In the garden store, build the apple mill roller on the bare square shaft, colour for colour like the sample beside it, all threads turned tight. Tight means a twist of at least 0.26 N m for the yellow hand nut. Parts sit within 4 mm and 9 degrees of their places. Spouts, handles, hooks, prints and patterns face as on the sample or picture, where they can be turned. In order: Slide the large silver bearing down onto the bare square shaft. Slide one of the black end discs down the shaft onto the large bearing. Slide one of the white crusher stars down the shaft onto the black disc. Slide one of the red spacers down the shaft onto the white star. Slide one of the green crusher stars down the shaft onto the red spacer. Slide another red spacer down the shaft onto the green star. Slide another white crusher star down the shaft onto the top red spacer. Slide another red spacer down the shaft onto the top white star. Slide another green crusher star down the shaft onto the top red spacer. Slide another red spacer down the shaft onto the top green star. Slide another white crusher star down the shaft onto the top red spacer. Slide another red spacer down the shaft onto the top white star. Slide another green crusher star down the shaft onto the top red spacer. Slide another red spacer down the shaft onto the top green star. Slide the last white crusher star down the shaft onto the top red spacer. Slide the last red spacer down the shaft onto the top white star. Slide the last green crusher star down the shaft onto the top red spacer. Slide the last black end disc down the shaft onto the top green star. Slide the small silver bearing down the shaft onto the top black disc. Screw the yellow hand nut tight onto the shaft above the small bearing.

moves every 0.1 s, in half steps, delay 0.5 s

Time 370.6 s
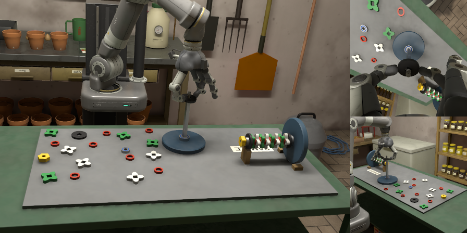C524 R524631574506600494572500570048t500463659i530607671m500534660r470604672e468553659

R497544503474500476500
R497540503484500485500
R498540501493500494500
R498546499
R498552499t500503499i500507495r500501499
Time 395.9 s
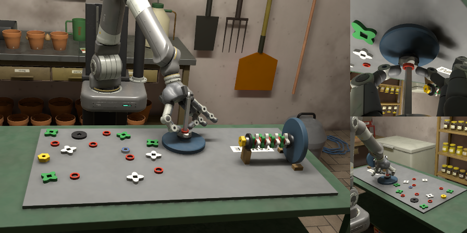C524 R524661574532584457580501560033t500471658i530618663m500527660r470622660e447547665

R463482519502500501500r500503497
R436488525505500504500r500501499
R413498519516500511500i500505496
R402506509527502520500i500505496
R400512500531502523500i500505496
R399514498533502524500i500504496
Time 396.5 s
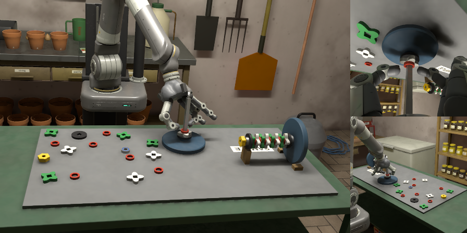C524 R521658576532584457580501560039t500468657i530617663m500531660r470624657e444546669

R395514495533502524500
R396514493533502524500
R406514496529502523500
R420512497524502519500
R440510497515502513500
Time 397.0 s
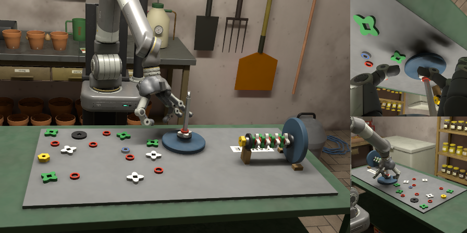C524 R494659579517596477580500560040t500467657i530623659m500531660r470625657e441545671

R463506498
R481504501
hold
hold
hold
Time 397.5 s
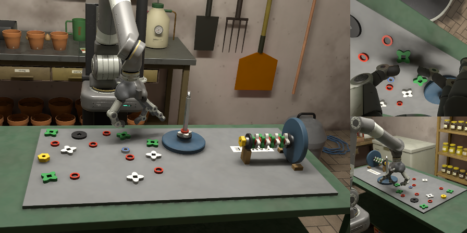C524 R471663578501600499581500559040t500467657i530624657m500531660r470625657e442547662

R501510498
R502522499
R502538501
R500548500500498500500
R500540500
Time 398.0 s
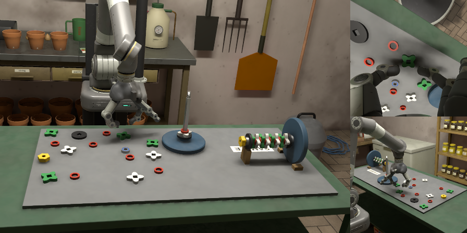C524 R468663579500600500581500559040t500467657i530624657m500531660r470625657e441547662

R500526500t500505501m500496500
R499512502m500495500
Rt500505500m500495500
R500500500t500504500m500495500
Rm500495500
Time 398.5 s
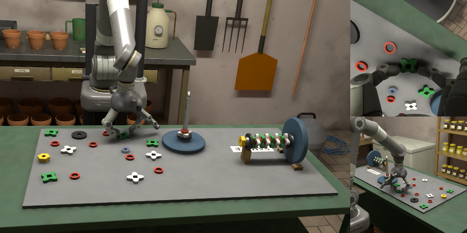C524 R469673578500600500580500559040t500467657i530625657m500531660r470625657e443548656

Rt500499499i500499501m500497499r500499501
Rt500500498i500494505m500496497r500493506
R500500500i500493506
R500492500t500503499i500492506m500496499r500492506
R502480501i500492506r500492506
R508460500i500492506r500492506
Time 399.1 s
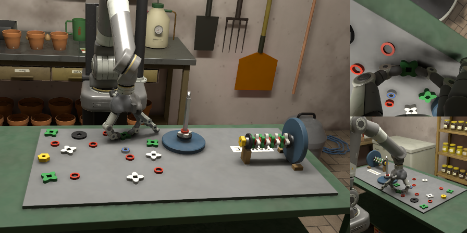C524 R469674578500600500580500559030t500472659i530625657m500525661r470625657e443549655

R516444501500502500500i500493505r500492505
R531428501500504500500i500493504r500495503
R545420503502508501500i500495503r500496502
R557418504502510501500t500504498i500496502m500495498r500497502
R562422503500510500500i500497502r500496502
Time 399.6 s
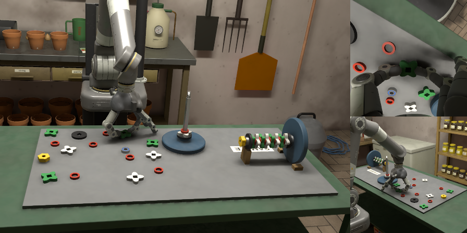C524 R469670579500600500580500559029t500471658i530613666m500524660r470613666e443548658

R564422502500510500500i500496503r500495503
R568424503500512500500t500504499i500496503r500495503
R568426501502512501500i500496502
R570428502502510501500
R571432500500510500500
